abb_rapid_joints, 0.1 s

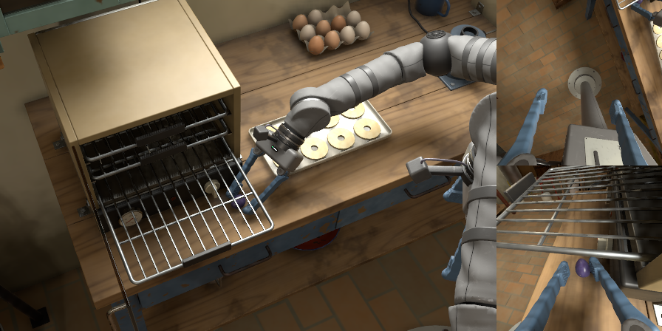R joints 57 37 -68 85 -115 44 -27, 682 -73 21, 47 62 -63, 80 -60 0, 40. L joints 115 41 -70 125 -102 135 -137, 308 144 364, 0 0 -100, 0 -100 0, 124. Camera 525 686 1173, 11 -59 -80, -98 -20 1
T_ROB_R: MoveAbsJ [56.6,36.7,-68.3,84.9,-115.4,44.1,-27.1], vmax, fine, tool0;
T_ROB_R: g_MoveTo 40.0;
T_ROB_L: MoveAbsJ [115.2,41.0,-70.0,125.3,-102.0,134.8,-136.6], vmax, fine, tool0;
T_ROB_L: g_MoveTo 124.0;

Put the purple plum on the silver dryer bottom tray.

T_ROB_R: MoveAbsJ [56.6,36.2,-68.5,85.1,-118.2,43.9,-23.8], vmax, fine, tool0;
T_ROB_R: g_MoveTo 24.0;
